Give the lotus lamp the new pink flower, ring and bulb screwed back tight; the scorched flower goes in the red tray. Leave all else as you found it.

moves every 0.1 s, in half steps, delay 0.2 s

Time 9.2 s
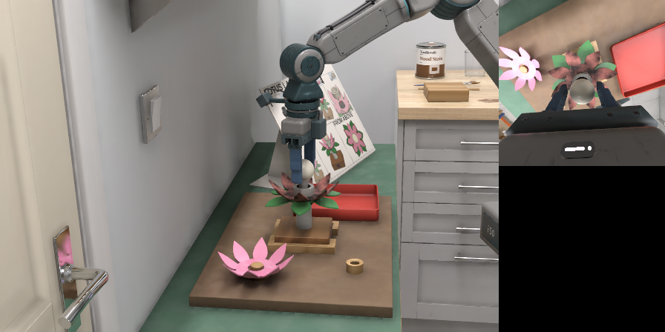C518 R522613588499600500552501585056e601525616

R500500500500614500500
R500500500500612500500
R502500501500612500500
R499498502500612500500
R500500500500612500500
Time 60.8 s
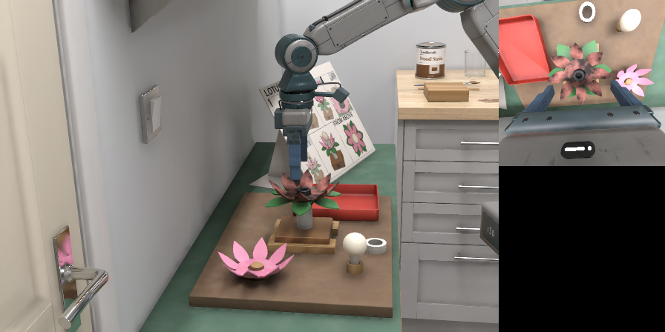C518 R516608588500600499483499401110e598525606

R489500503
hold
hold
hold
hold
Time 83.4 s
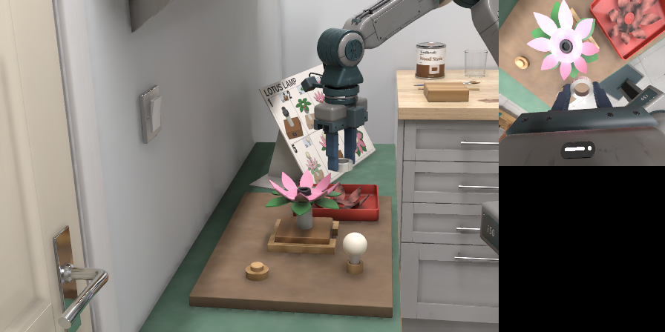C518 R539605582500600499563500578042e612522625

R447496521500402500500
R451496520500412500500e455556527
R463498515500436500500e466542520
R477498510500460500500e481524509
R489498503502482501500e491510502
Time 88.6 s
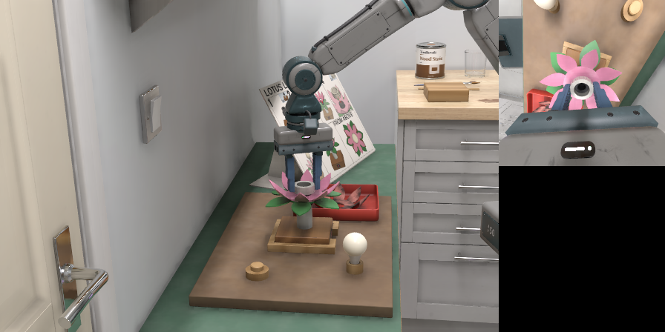C518 R522620589499600500400499500042e600521596

R500502500500612500500
R500502500500610500500
R500502500500600500500
R500502500500586500500
R500502500500562500500
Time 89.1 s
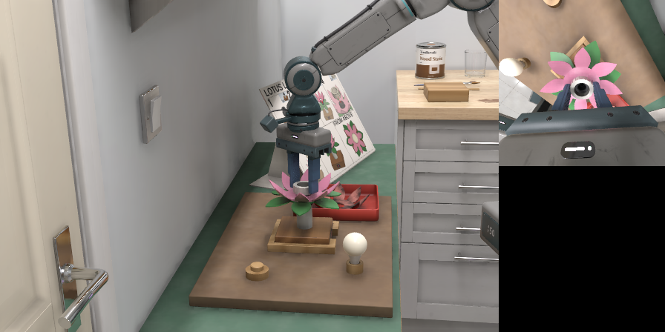C518 R522620589499600500446500584042e601520589

R500502500501538498512
R500502500500518500500
R498502499500506500500
hold
hold
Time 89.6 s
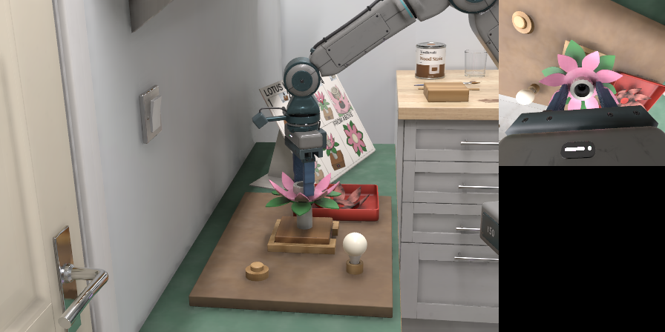C518 R522620588499600500476500597054e600521587

hold
hold
R500500500500468500500
R500500500500432500500e501498521
R500500500500408500500
R502500501500394500500
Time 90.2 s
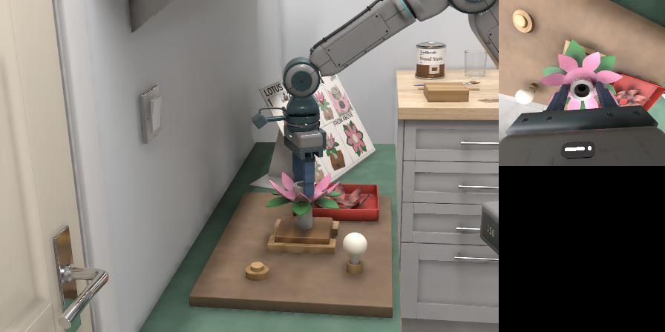C518 R522620588500600500468500595054e600521587

R500500500498388499500
R500498500498388499500
R500500500500388500500
R500500500500386500500e500504531
R500500500500386500500
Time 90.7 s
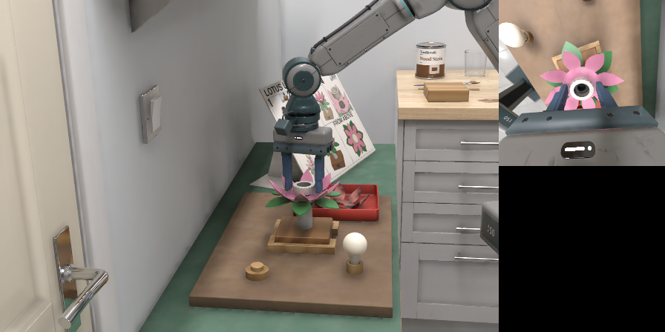C518 R522620589500600500402500519054e600521595

R499498502500388500500
R501500498500388500500
R500500500498388499500
R501500502498388499500e497508534
R502500501500388500500
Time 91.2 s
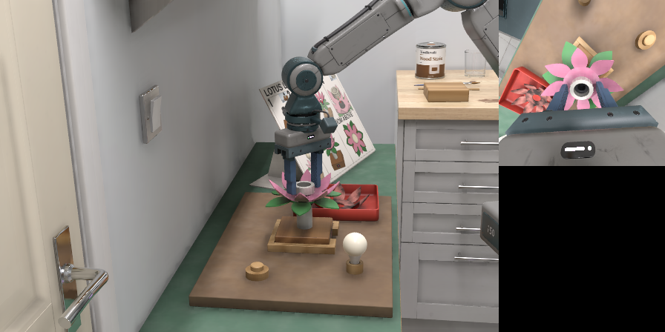C518 R522620588499600500434499425054e600522602

R500500500500386500500
R499500498500386500500
R500500500500388500500e496514536
R502500501500388500500
R499500502500388500500
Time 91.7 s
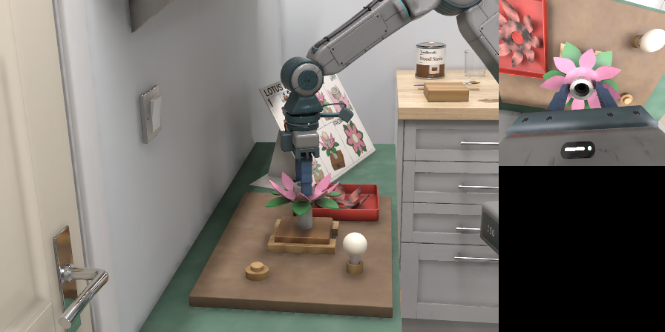C518 R522620588499600500531500405054e600524611

R500500500500388500500
R500498500500388500500
R500500500500386500500e493522542
R500500500500386500500
R500500500500388500500
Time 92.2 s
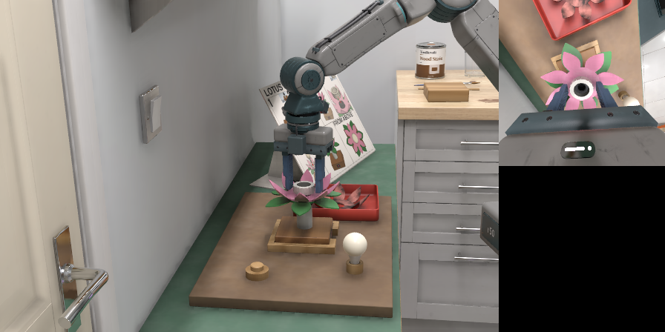C518 R522620589500600500595500468054e599528618

R501500498500388500500
R501500498500388500500e492530539
R500500500500388500500
R499500502500388500500
R500500500500386500500
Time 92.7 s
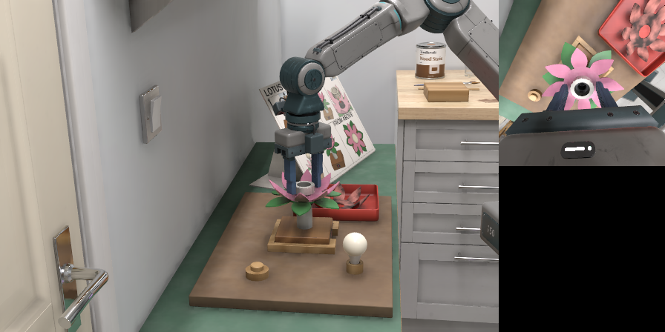C518 R522620588499600500568501573054e597536630

R500500500500388500500e488536536
R500500500500394500500
R500500500500408500500
R501500498500444500500
R500500500500478500500
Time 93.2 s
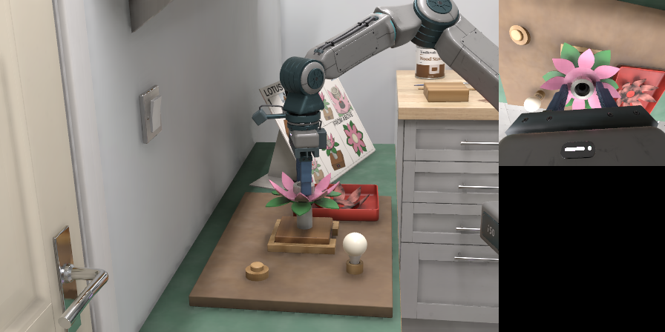C518 R522620589499600500475500597054e594544639

R500500500
R500500500500502500493
hold
R500500500500500500493
hold
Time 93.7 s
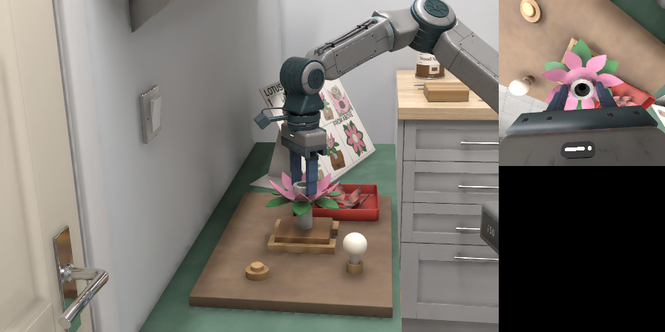C518 R522620589499600500459500591047e594545639

R501500498500500500493
hold
R501500498500500500493
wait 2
R500500500498532499500
R500500500498566499500
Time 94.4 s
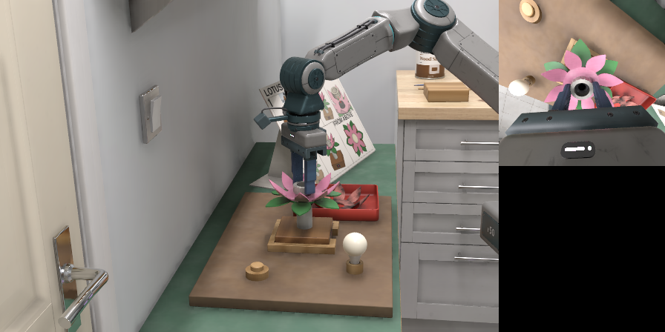C518 R522620589499600500459500591041e594545639

R501500498500592500500e506476477
R501500498500604500500
R501500498500610500500
R501500498500612500500
R501500498500612500500
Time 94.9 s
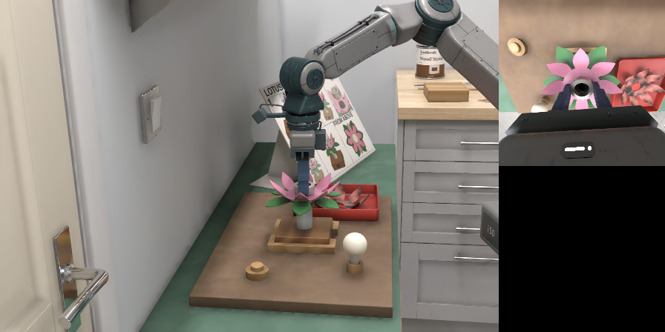C518 R522620589499600500529501596041e596538633

R501500498500612500500e506474469
R501500498500612500500
R500500500500612500500
R501500498500612500500
R501500498500610500500
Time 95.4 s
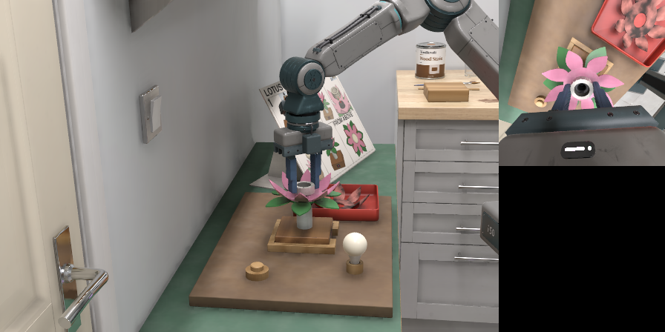C518 R522620589499600500597501524041e598530623

R501500498500610500500
R501500498500612500500e504486468
R501500498500612500500
R500500500500612500500
R501500498500612500500
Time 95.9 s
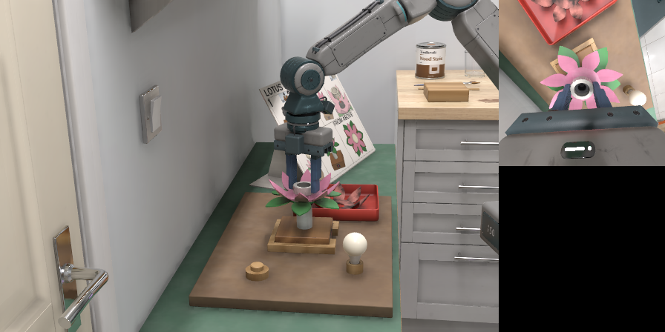C518 R522620589499600500571500430041e599525613

R498500499500612500500
R498500499500610500500e501492473
R498500499500610500500
R500500500500612500500
R500500500500612500500
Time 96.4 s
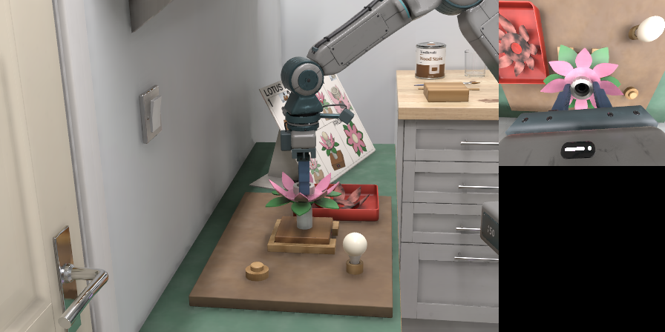C518 R522620588499600500487500401041e600523606

R498500499500612500500
R498500499500612500500
R498500499500612500500e500498477
R500500500500612500500
R500500500500612500500
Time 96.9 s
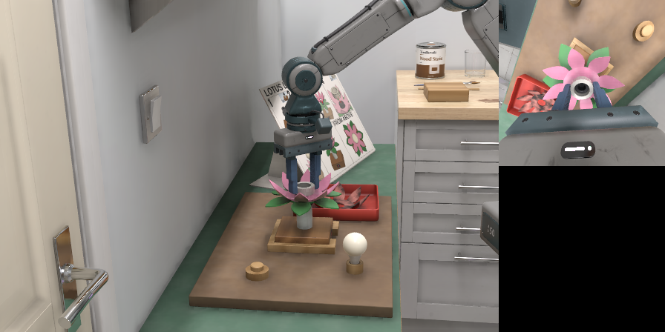C518 R522620588500600500405499470041e600521597

R500500500500612500500
R500500500500612500500
R500500500501610498500e497500479
R498500499501600498500
R498500499500586500500
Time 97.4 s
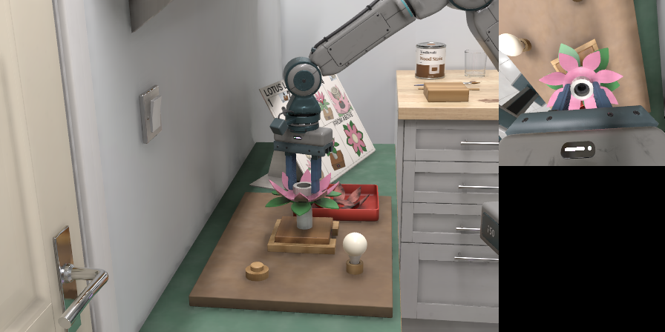C518 R522620588499600499419500558041e601521591

R500500500500562500500
R501500498500538500513
R500500500500518500500
R500500500
hold
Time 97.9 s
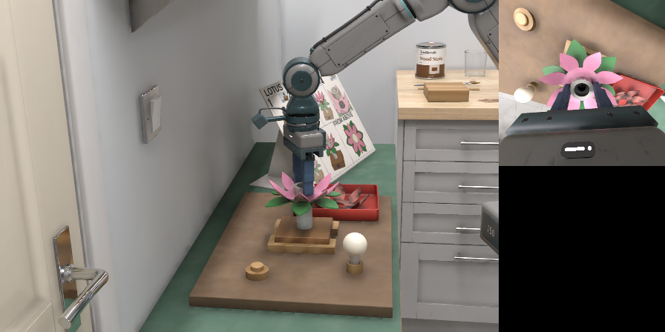C518 R522620588500600500475500597054e600521587

hold
hold
R500500500500466500500
R500500500500432500500
R500500500500408500500
R500500500500396500500e500500531
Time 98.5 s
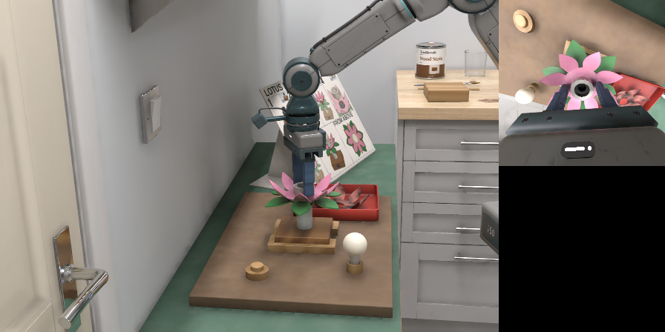C518 R522620588500600500460500592054e600521588

R500500500500388500500
R501500502498388499500
R502500501498388499500
R500500500500386500500
R500500500500386500500
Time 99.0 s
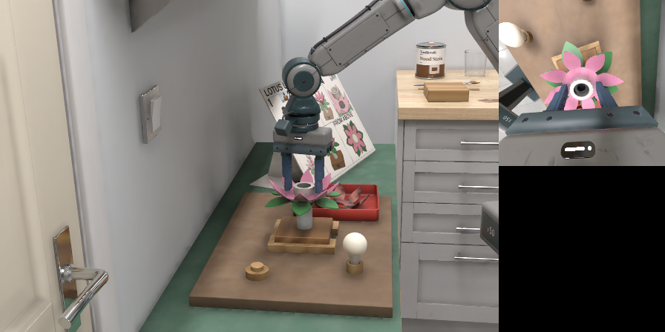C518 R522620588500600500402500519054e600521596

R500500500500388500500
R500500500500388500500e499506533
R500500500498388499500
R500500500498388499500
R500500500500386500500
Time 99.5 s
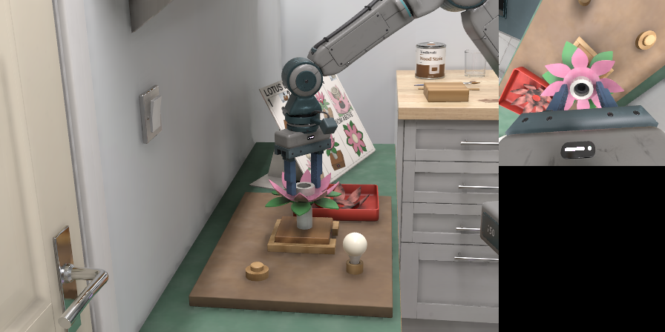C518 R522620588499600500434500425054e600522603

R500500500500386500500
R500500500500388500500e497510534
R500500500500388500500
R502500501500388500500
R502500501500388500500
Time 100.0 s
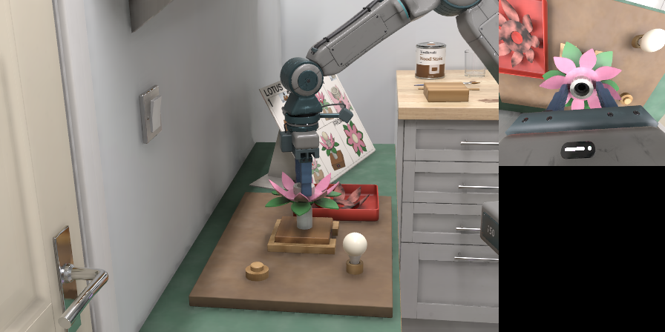C518 R522620588499600500531500405054e599525611

R500500500500386500500e496518538
R500500500500386500500
R500500500500388500500
R500500500500388500500
R500500500500388500500e491526541
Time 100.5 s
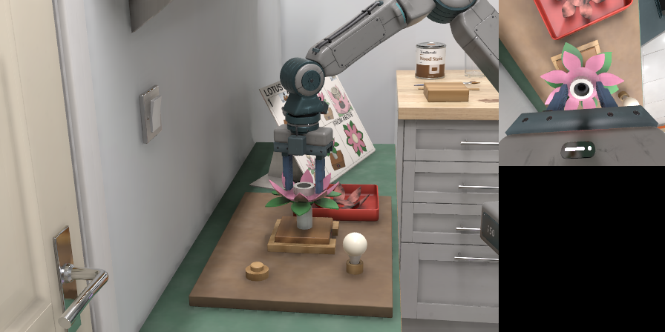C518 R522620588499600500595500469054e599528619

R500500500500388500500
R500500500500386500500
R500500500500386500500
R500500500500388500500e490536539
R500500500500388500500
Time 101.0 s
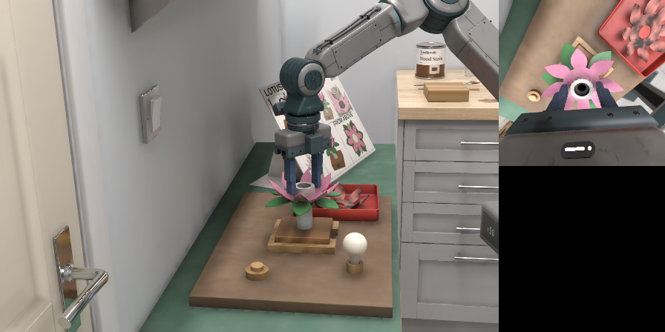C518 R522620588499600500567500574054e596536630

R500502500500388500500
R500500500500394500500
R500500500500408500500
R500500500500444500500
R500500500500478500500
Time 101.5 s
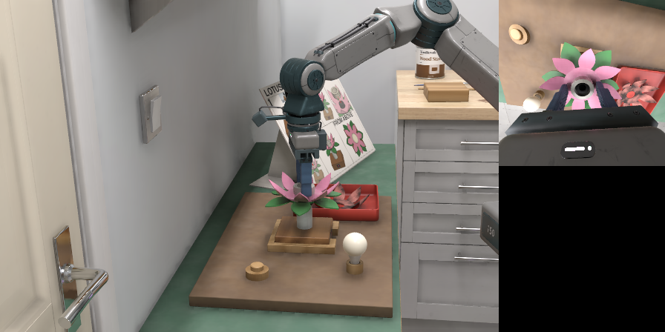C518 R522620589499600500475500597054e594544638

hold
R500500500500500500493
hold
R500500500500502500493
hold
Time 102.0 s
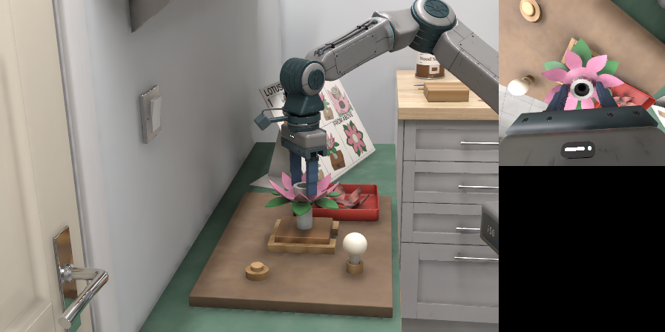C518 R522620589499600500458500591047e594545639

R500500500500500500493
hold
R500500500500500500493
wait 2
R500500500500532500500e501496496
R500500500498566499500
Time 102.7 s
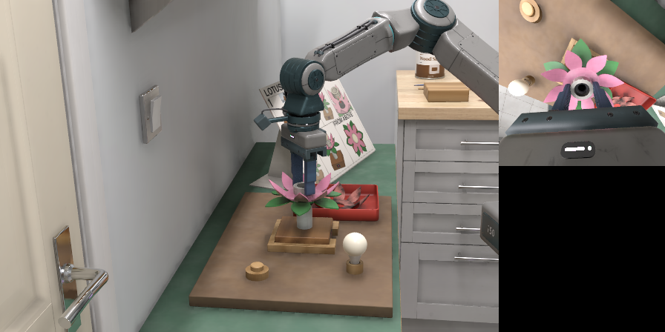C518 R522620589499600500459500591041e594545639

R501500498498590499500
R501500498500604500500
R501500498501610498500
R500500500501610498500e508470469
R500500500500610500500
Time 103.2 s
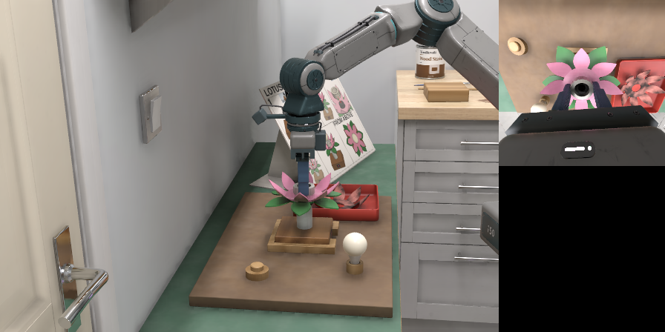C518 R522620589499600499528501596041e596538633

R500500500500612500500
R500500500502612501500
R500500500502612501500e506476464
R501500498501610498500
R501500498501610498500
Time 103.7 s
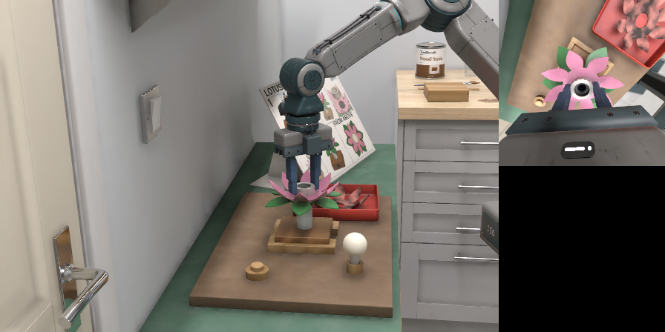C518 R522620589499600499593501536041e598532625

R501500498501612498500
R500500500500612500500
R500500500500610500500e502486469
R500500500501610498500
R500500500500612500500
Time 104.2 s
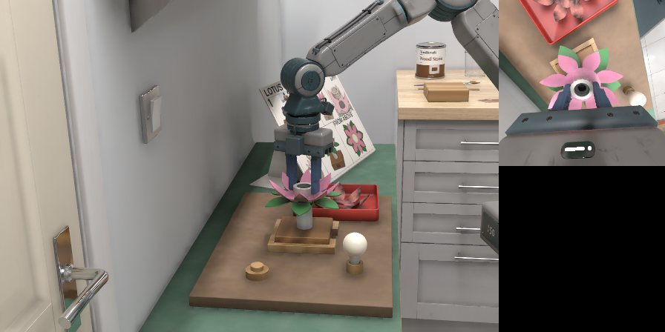C518 R522620589499600500572500431041e599525614

R500500500500612500500
R500500500500610500500
R500500500500610500500
R500500500500612500500e500496475
R500500500500612500500
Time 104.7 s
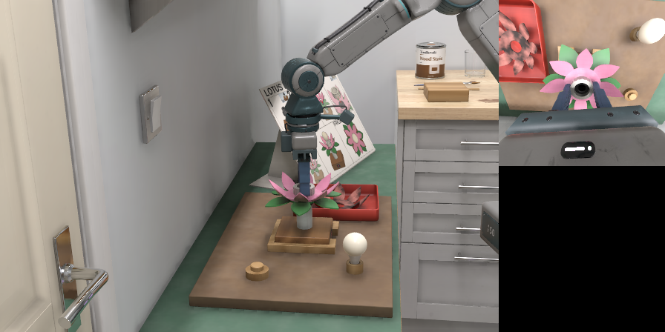C518 R522620588499600500479500402041e600522604

R500500500500612500500
R500500500500610500500
R500500500500610500500
R500500500500612500500
R500500500500612500500e499498479
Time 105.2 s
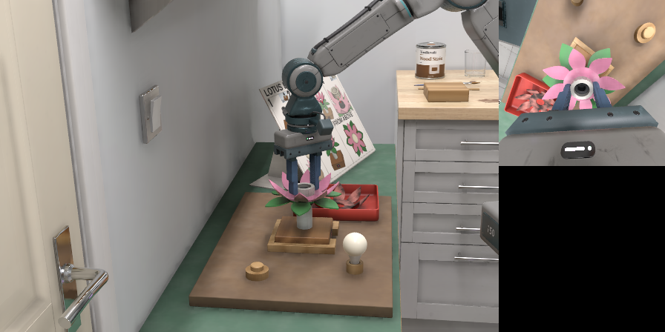C518 R522620588499600500410499457041e600521599

R500500500500610500500
R500500500500604500500
R500500500500596500500
R500500500500584500500
R500500500500572500500
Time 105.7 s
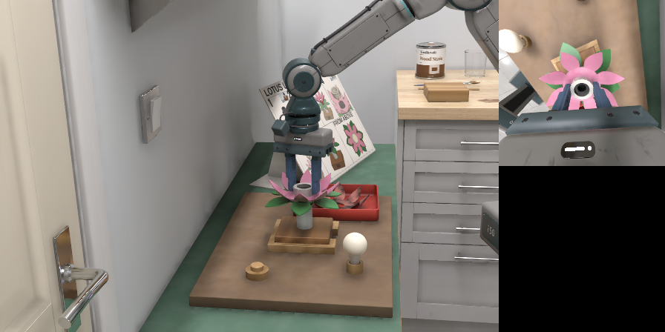C518 R522621588499600499421500561041e600521591

R500500500500558500500
R500500500500548500500
R500500500501540498500
R502500499501532498500
R502500499500520500500
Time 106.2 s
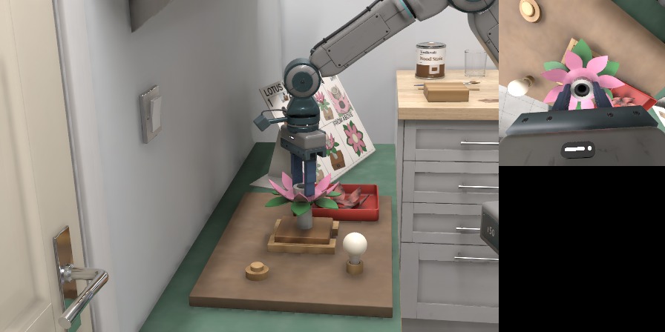C518 R522621588499600499465500594041e600521587

R502500499500510500500
hold
hold
R502500499500502500513
hold
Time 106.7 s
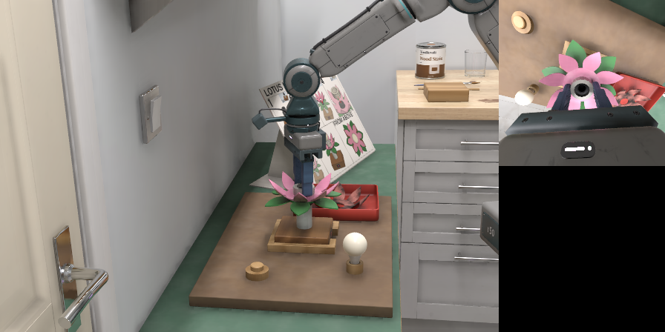C518 R522621589499600500475500597041e600521587

hold
hold
R500492500
R500480500500498500500
R503462497500486500510e516490510
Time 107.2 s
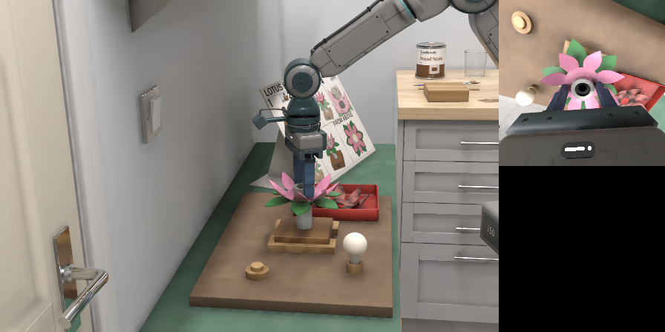C518 R522620588499600500476500597054e600520586

R507448489500468500500
R516448473500444500500
R525466455500418500500
R532484444500402500500
R534494443501398498500
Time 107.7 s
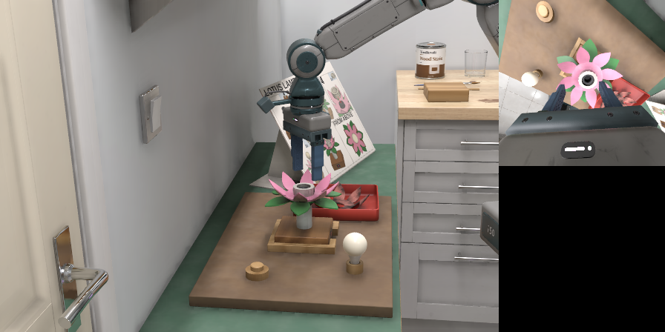C518 R525609583499600500440500580064e607517588

R535498441501396498500
R535500439498396499500
R535500439498396499500
R535500441500396500500
R535502441500396500500
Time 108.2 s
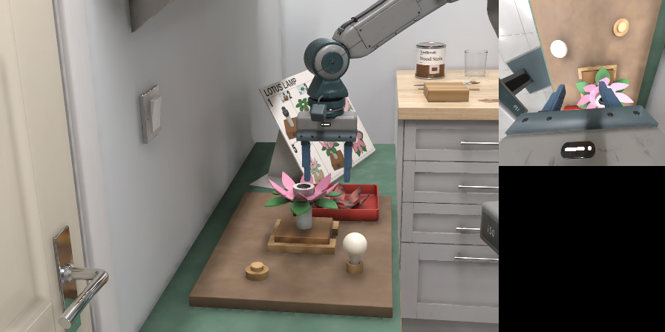C518 R534608568499600500400499507064e612514587

R535504441500396500500e507496504
R531516446500396500500
R524536457499398498500
R516552471499400498500
R508558488500404500500
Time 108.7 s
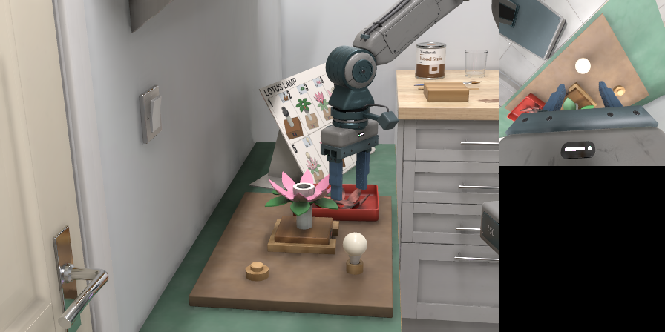C518 R543612552499600500445499417064e613513587

R503550497500420500500
R501534498500444500500
R500518500500468500500
R500506500
hold
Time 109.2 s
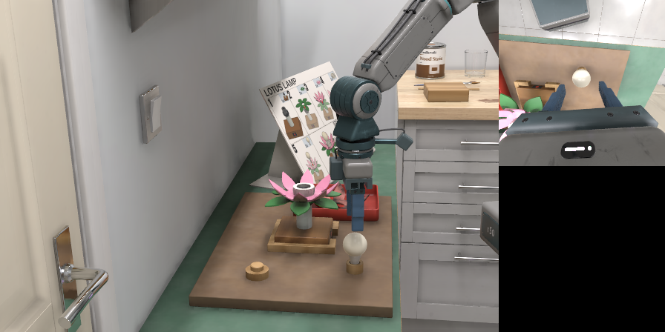C518 R544623551499600500504500400064e607516589

R500500500
hold
hold
R500510500
R500524500
R500540500
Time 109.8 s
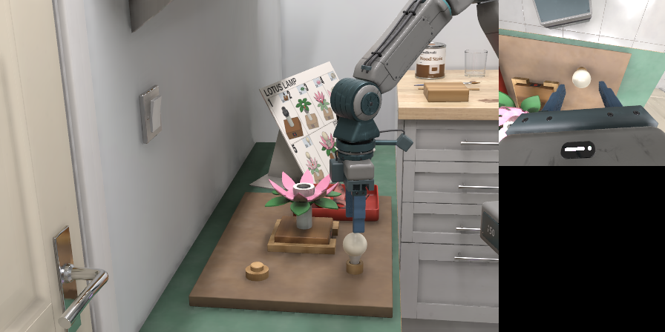C518 R544624551499600500505500400064e607516589

R500552500
R499550502
R502542501
R502528501
R500518500
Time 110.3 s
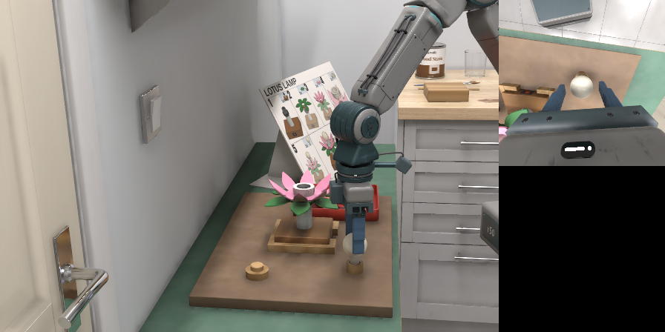C518 R544636551500600500505500400064e600520588

hold
R500502500
R500500500500500500494
hold
R500500500500500500494
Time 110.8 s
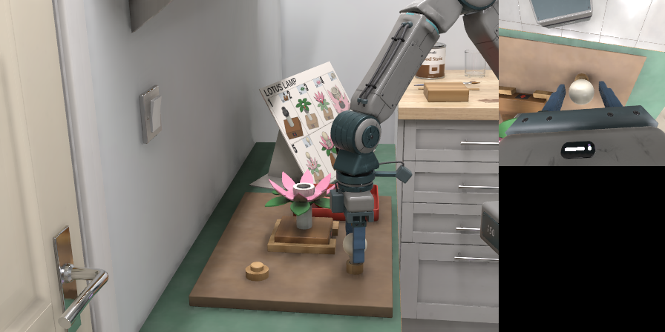C518 R544638551499600500505500400058e599521587

hold
R500500500500500500494
hold
R500500500500500500494
hold
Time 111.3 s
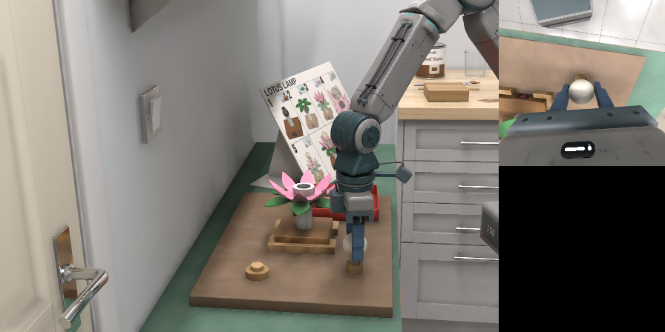C518 R544638551500600500505500400046e599521587

R500500500500500500494
hold
R500500500500500500494
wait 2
R500488500
R500474500
R500458500
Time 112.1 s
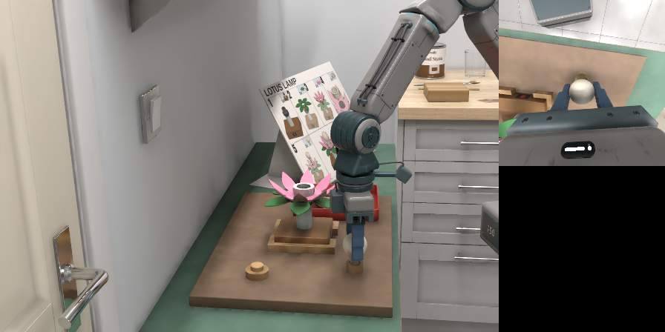C518 R544638551500600500505500400043e599521587

R500448500500494500500e527484514
R499438502500476500500
R499432502500452500500
R500430500500426500500
R500430500501408498500
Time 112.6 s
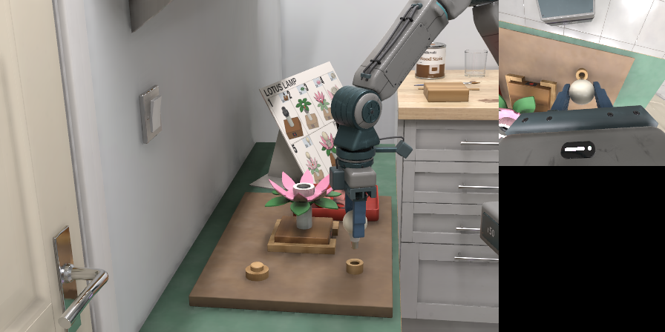C518 R544623551499600500523500403043e607517591

R499430502501398498500
R497430505500394500500
R490436516500394500500e510496532
R482446530500394500500
R473464547501394498500
